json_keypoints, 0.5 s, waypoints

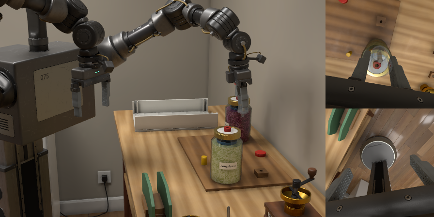R 370 -110 347, 0 0 -100, 0 -100 0, 110. L 639 344 290, 11 10 -99, 65 -76 0, 35. Base. Camera 1270 -1118 764, -52 80 -30, 84 55 0
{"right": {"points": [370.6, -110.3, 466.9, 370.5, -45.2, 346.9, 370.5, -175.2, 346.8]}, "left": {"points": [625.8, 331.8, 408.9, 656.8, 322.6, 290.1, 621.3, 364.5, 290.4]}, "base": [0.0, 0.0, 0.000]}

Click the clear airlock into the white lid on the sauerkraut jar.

{"right": {"points": [370.8, -109.9, 466.6, 370.7, -45.0, 346.6, 370.7, -175.0, 346.7]}, "left": {"points": [589.9, 297.2, 384.4, 617.0, 290.5, 265.5, 588.2, 324.6, 265.4]}, "base": [0.3, 0.0, 0.000]}
